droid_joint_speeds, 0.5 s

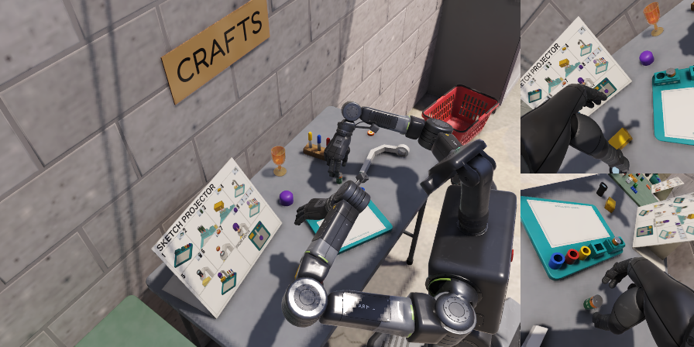R joints 64 62 -41 84 106 -89 -64, 495 -359 72, 0 0 -100, 17 98 0, 50, tips 15 14 124, 24 80 126, 7 80 125, -10 40 66, -22 39 60. L joints 110 24 -80 119 69 -94 83, 439 3 195, 0 0 -100, -99 17 0, 96, tips 15 12 123, 21 -106 124, 4 -106 125, -13 -107 122, -28 -104 102. Torso joints 188. Base. Camera 142 800 1277, 37 -61 -70, -90 -42 -10

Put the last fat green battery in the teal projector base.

[-0.09, -0.02, -0.01, -0.02, -0.03, 0.08, -0.07, 0.60, 0.000, 0.010, 0.000, 0.000, -0.015, 0.000, 0.000, -0.013, 0.000, 0.000, 0.000, 0.000, 0.000, 0.000, 0.000, 0.00, 0.00, 0.00, 0.00, 0.00, 0.00, 0.00, 0.00, 0.000, 0.000, 0.000, 0.000, 0.000, 0.000, 0.000, 0.000, 0.000, 0.000, 0.000, 0.000, 0.000, 0.000, 0.000, 0.000, 0.000, 0.000, 0.000]
